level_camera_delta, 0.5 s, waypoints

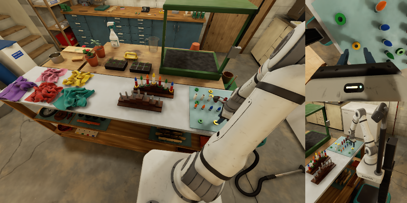R 430 639 362, 0 100 0, 51 0 86, 46. Base. Camera 707, 0 79 62, 100 0 0

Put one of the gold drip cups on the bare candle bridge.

R500546500500500500500 B500500500
